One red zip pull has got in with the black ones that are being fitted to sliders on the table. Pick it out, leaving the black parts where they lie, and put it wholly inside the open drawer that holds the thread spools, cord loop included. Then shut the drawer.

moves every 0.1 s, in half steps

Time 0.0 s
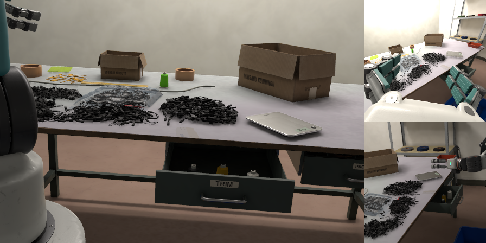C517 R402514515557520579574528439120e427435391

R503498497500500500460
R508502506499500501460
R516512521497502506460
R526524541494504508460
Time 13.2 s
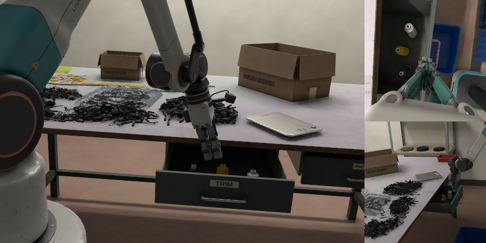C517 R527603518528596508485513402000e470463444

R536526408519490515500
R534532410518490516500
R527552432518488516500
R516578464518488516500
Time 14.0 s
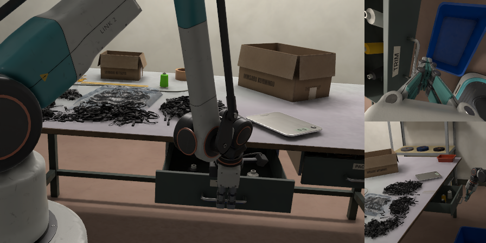C517 R535630500504593536495536407000e496478441

R499524501504498504500
R499508499501498501500
hold
hold
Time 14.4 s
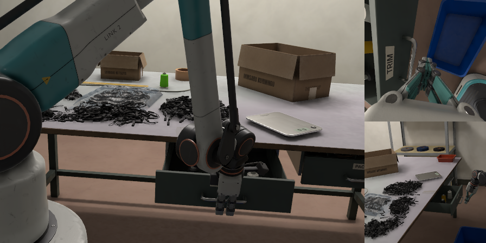C517 R535634500502593538495538408000e498482442

R500496500
hold
R498496504
R499496514
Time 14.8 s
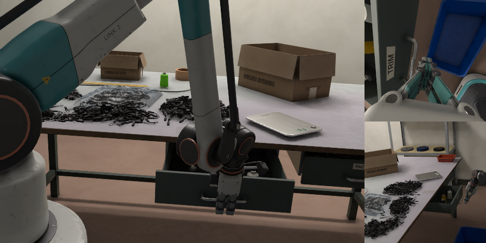C517 R535634501502593538495538407000e498482442

R500498521
R500498524
R499496528
R500496535504502499500
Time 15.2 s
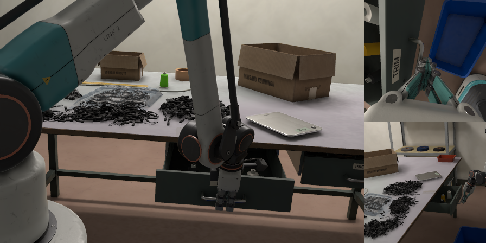C517 R536634507502593537495537407000e497483444

R500498551508502500500
R502498565511500501500
R502498574513500499500
R502498577513500499500
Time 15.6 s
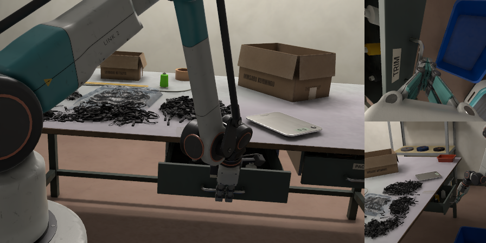C517 R536634521502589545495545411000e496487448

R503498575513500499500
R503498575513500499500
R503500575513500499500
R503500575511500498500
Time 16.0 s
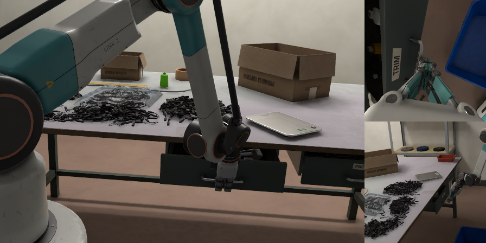C517 R537635538503585552495552415000e495492453

R502498571510500499500
R501498561510502499500
R502496547510502499500
R500496533
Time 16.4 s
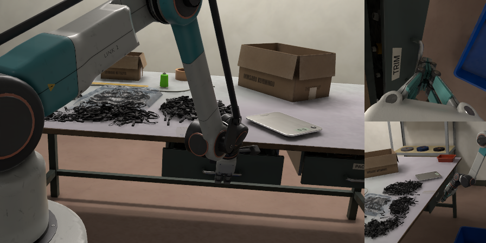C517 R538635550503582557495558418000e493498457

R500496521503500500500
hold
hold
hold
R499496499501500499500
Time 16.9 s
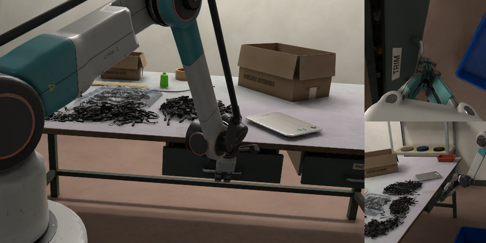C517 R538635552503581558495558419000e493499458

R499496501
R498496504
R500496506
R500496506
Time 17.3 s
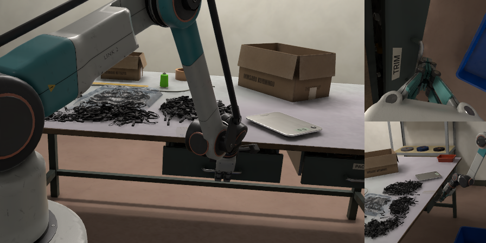C517 R538635553503581558495558419000e493499458

R500496506
R498496504
R498494504
R500494506
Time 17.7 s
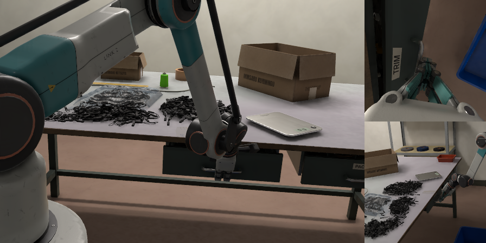C517 R538635554503581558495558419000e493500459

R500494506
R499496499
hold
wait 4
R499492484
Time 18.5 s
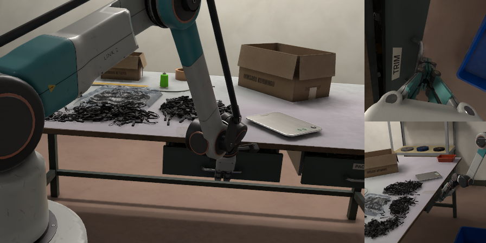C517 R538635554503581558495558419000e493500459

R497486467503500500540
R497476449501500499540
R496466439500500500540
R495454435499500501540
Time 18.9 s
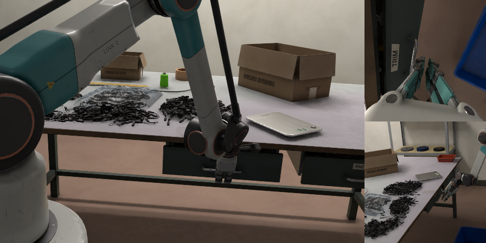C517 R538631545504581559495559420022e494493454

R496446433500500500528
R496448442
R495456453
R497468467
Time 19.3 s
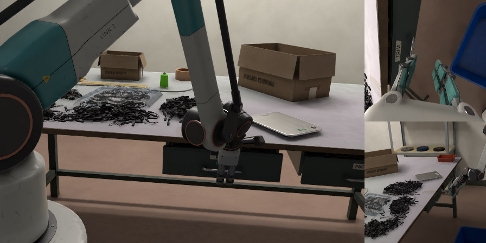C517 R537620532504580559495559420050e493481446

R497478479
R498486489
hold
hold
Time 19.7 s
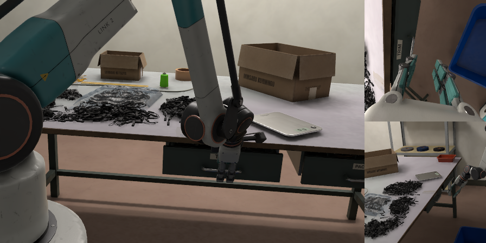C517 R537618529504581559495559420050e492478444

hold
hold
hold
hold
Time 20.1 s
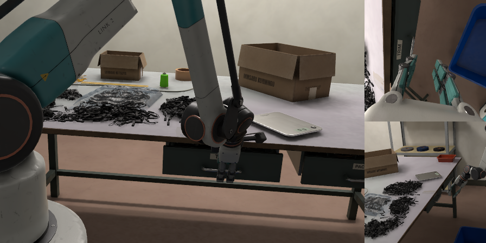C517 R537618529504581559495559420050e492478444

hold
hold
hold
hold
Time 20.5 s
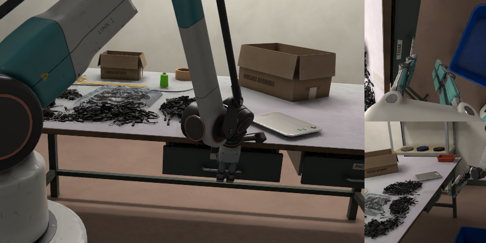C517 R537618529504581559495559420050e492478444

done
